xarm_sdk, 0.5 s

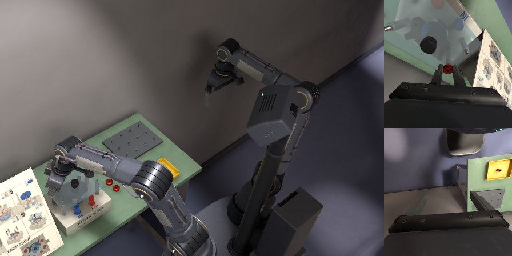R 396 -243 256, 0 0 -100, 0 100 0, 110. L 469 438 145, 24 18 -95, -61 79 0, 24. Base. Camera -464 889 1479, 46 -54 -71, -67 -73 12
right.set_servo_cartesian([395.9, -243.3, 256.3, -180.0, -0.1, 179.9])
right.set_gripper_position(850)
left.set_servo_cartesian([469.3, 438.5, 145.2, -179.9, 17.5, -142.0])
left.set_gripper_position(188)
base.move(0.0, 0.0, 0.0)

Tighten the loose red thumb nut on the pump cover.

right.set_servo_cartesian([396.2, -242.9, 256.3, -179.9, -0.1, 179.9])
left.set_servo_cartesian([469.1, 441.4, 145.2, -180.0, 18.2, -172.1])
left.set_gripper_position(0)
base.move(0.0, -0.1, 0.0)
